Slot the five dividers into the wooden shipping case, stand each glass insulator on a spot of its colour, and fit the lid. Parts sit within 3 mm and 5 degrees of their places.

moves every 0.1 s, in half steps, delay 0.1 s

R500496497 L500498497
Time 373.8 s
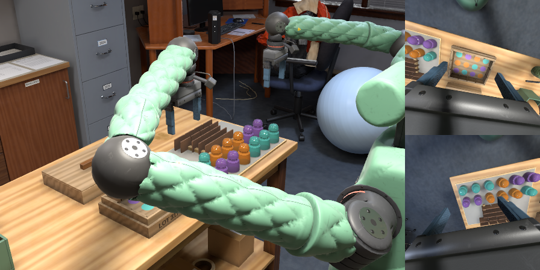C525 R572647669500600500440500420110e696615675 L489641560500600500440500420110e465605437

B501504500
B503513500
B507525500
B510537500
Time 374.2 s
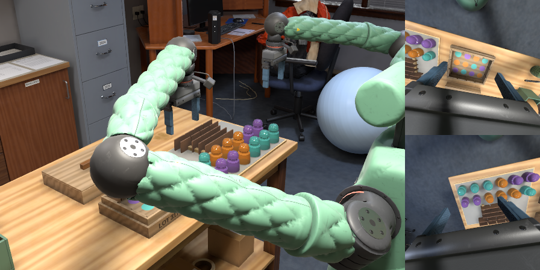C525 R568648667500600499440499420110e691615672 L485641557500600499440499420110e461605433

B513548500
B516558499
B517563499
B517566500
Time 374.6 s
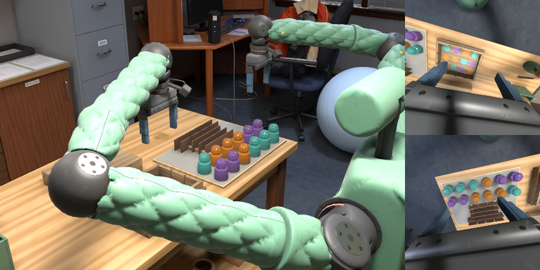C525 R552647654500600500440500420110e679614662 L469641545500600500440500420110e448605423

B517565501
B517561500
B515554500
B512546500
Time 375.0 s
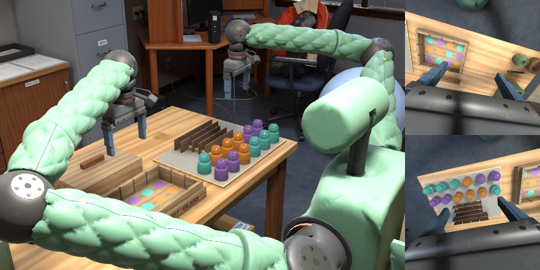C525 R530647636500600500440500420110e654615642 L446641527500600500440500420110e423605405

R504498499 B509533501
B505520501
hold
hold
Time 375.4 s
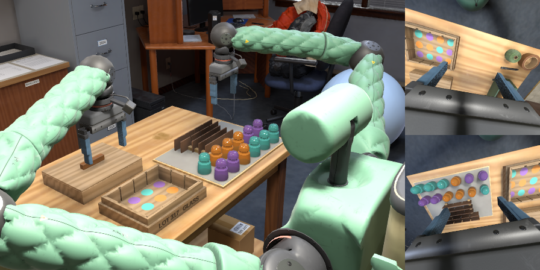C525 R522647630500600500440500420110e647615636 L438641520500600500440500420110e415604398

hold
hold
hold
hold
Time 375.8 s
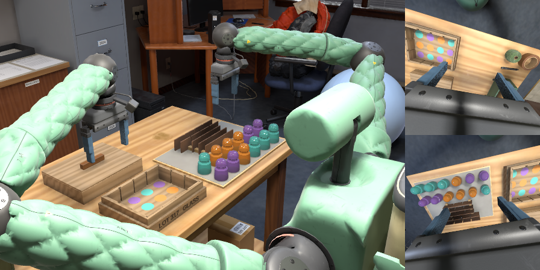C525 R522647630500600500440500420110e646615636 L439641521500600500440500420110e415605398

hold
hold
hold
hold
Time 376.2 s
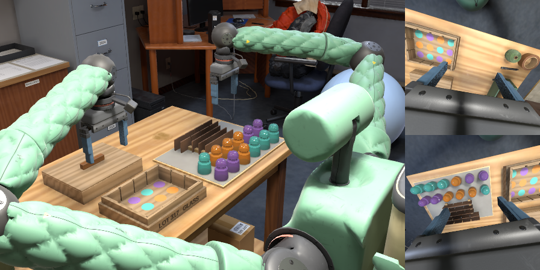C525 R522647630500600500440500420110e647615636 L439641521500600500440500420110e415605398

E499500
E486498
E461494
E435491
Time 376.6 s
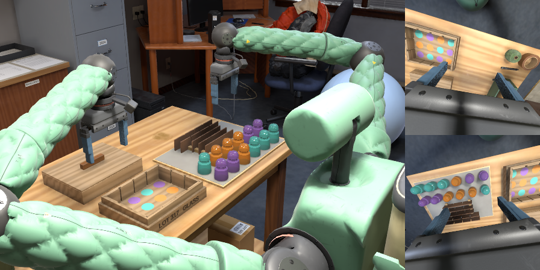C525 R522647630500600500440500420110e647615636 L439641521500600500440500420110e415605398

E422489
E433491
hold
hold
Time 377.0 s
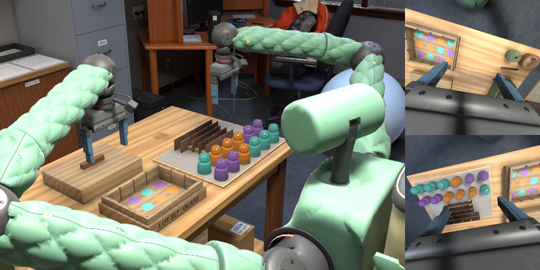C525 R522647630500600500440500420110e647615636 L439641521500600500440500420110e415605398

hold
hold
hold
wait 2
R495504509500510500460 L492498482
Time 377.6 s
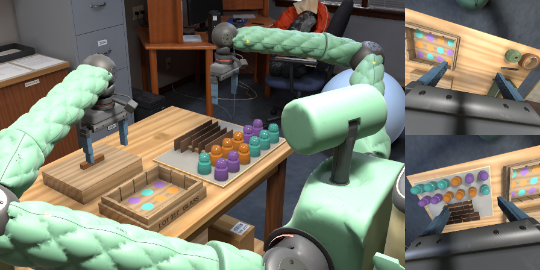C525 R522647630500600500440500420110e647615636 L439641521500600500440500420110e415605398

R489512521500520500460 L482498465
R483522536500528500460 L468498445
R478526545502534501460 L461498429
R476530549502538501460e472494505 L457498423e504528434
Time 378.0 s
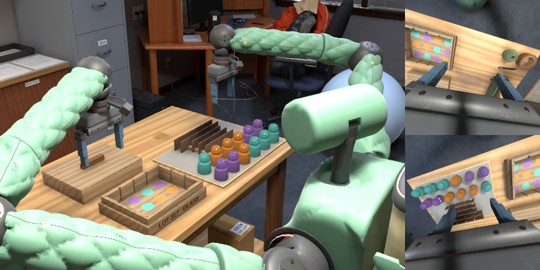C525 R520650635500600499431500428070e645615637 L435641515500600500440500420110e415607392

R476530549500540500460 L457496420e508526434
R478528549500540500479 L462496427e506528442
R477530551500540500500 L464498435e504530450
R477528551502540501500e462516516 L473498454e504520468
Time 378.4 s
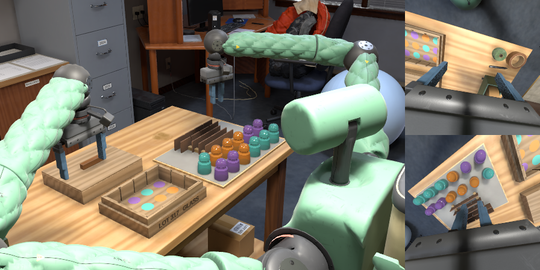C525 R515658647500600499412500453024e640615638 L426641498500600500440500420110e417615374

R476530549502540501500e463524519 L483498468
R477532551502540501500 L493498483
R477530551502540501500
R478528549502538501500
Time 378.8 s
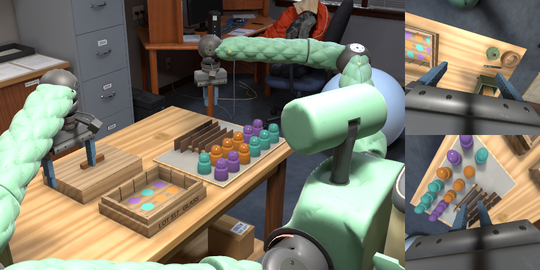C525 R510665658500600500402500479024e635618640 L422641493500600500440500420110e418616371

R478530549500540500500
R476528549500540500500e457516513
R478530549502540501500e456522515
R477530551502540501500
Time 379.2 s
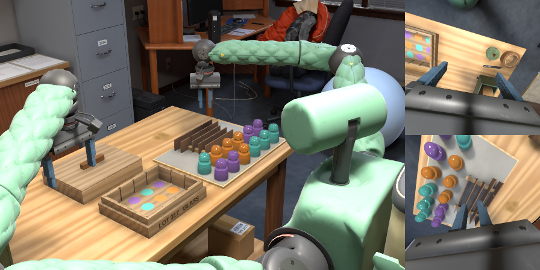C525 R505671668500600499400500508024e628621643 L422641493500600500440500420110e418616370

R478528549502538501500
R477528547502538501500
R476532549500540500500
R475536550500540500500
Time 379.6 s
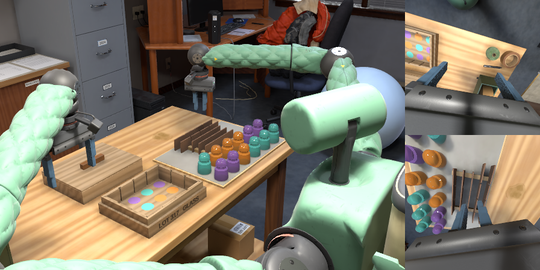C525 R501677678500600500405500531024e623622644 L423641493500600500440500420110e418616370

R478542549502538501500
R480546541502534501500e453528511
R486548535502528501500e459538512
R491542520502518501500
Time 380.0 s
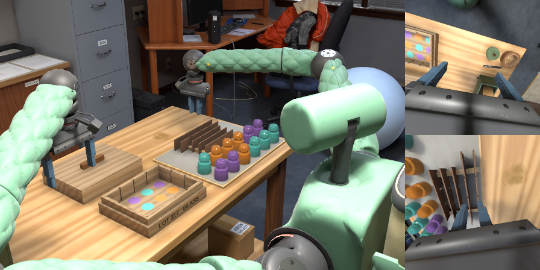C525 R495688689500600499418500558024e614627646 L422641493500600500440500420110e418616370

R498530508
R500512500
R501502498500500500500 L500498496
hold
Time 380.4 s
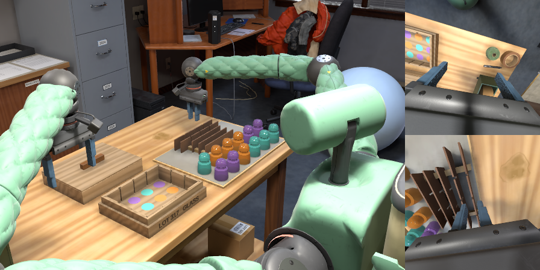C525 R495694691500600500422500562024e614629646 L423641493500600500440500420110e418616370

hold
hold
hold
R500494496 L502496496
R501492494 L503494495
